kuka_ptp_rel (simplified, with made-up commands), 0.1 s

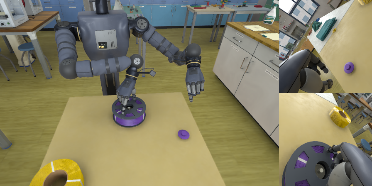R joints 77 -1 -86 88 47 -117 126, 504 51 69, 2 2 -100, 70 -71 0, 74, tips 9 -14 121, 19 107 123, 6 43 74, -10 40 66, -21 39 59. L joints 37 46 -14 102 55 -70 -13, 616 321 154, 34 6 -94, -82 51 -27, 7, tips 15 -31 124, 15 -63 126, 7 -44 74, -10 -40 66, -22 -39 59. Torso joints 621. Base. Camera 1108 -57 621, -76 21 -61, 26 97 1

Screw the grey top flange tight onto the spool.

R: PTP_REL {A1 0.10, A2 -0.08, A3 -0.05, A4 -0.30, A5 0.23, A6 0.01, A7 0.07}
R: GRIP(58.4)
R: SET_index({index_x -1.9, index_y -0.5, index_z -0.1})
